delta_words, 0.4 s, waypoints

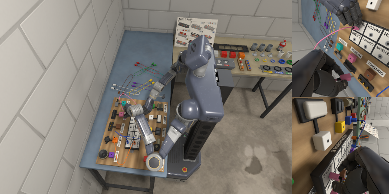R -34 1220 804, -73 68 -4, 9 3 -100, 13, tips 15 27 124, 15 66 125, 6 43 74, -10 40 65, -22 39 59. L -146 1095 684, -62 78 -6, -25 -26 -93, 1, tips 16 -37 124, 16 -60 125, 7 -45 62, -10 -43 56, -22 -42 51. Base. Camera 1289, 0 79 61, 100 0 0

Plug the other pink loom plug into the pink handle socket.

R right 30 up 53 away 29 tipaway 1 cw 4 tipright 5 close 1t500500500i500500500m500500499r500500501l500500500 L left 17 up 1 away 72 tipnear 5 ccw 3 tipleft 21 close 1t501483494i503519493m500500500r500500500l501500500 B500500500
